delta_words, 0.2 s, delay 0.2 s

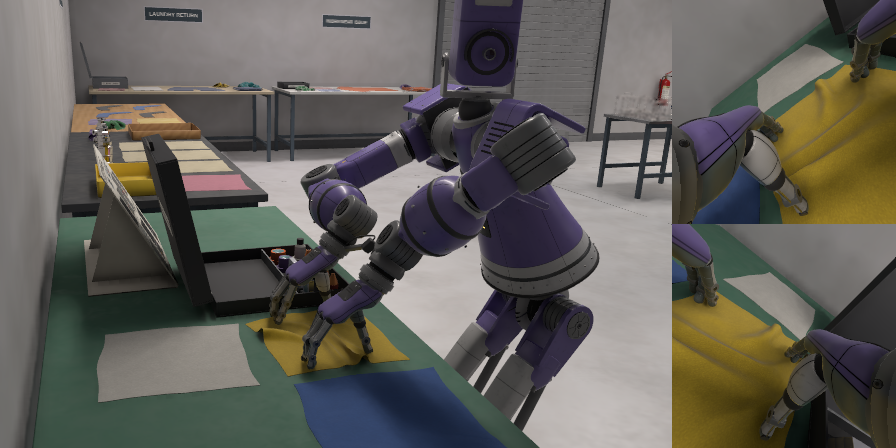R -44 541 1242, -1 100 0, -93 -1 -36, 96, tips 15 -12 123, 21 106 124, 5 105 126, -13 107 122. L 20 540 1079, 0 100 0, 93 0 36, 96, tips 15 12 123, 21 -106 124, 4 -98 126, -13 -107 122. Base. Camera 556, 1 27 96, 100 -3 0

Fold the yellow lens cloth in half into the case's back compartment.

R left 1 down 1 near 1 tipaway 0t500501501i500500499m499505499r500500500 L left 2 down 2 near 1 tipaway 0t500500500i500500500m500484498r500500500 B500500500
